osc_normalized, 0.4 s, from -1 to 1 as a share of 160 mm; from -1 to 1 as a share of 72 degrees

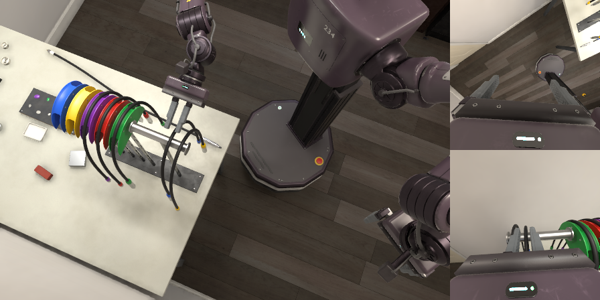R 566 -18 1298, 77 54 -34, 57 -82 0, 20. L 326 499 1413, 0 0 -100, 0 -100 0, 110. Base. Camera 634 339 2220, -15 -24 -96, -84 54 0

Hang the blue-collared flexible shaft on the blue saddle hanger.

[0.028, 0.022, -0.147, 0.000, 0.000, 0.000, 0.64, 0.000, 0.000, 0.000, 0.000, 0.000, 0.000, -1.00, 0.000, 0.000, 0.000]
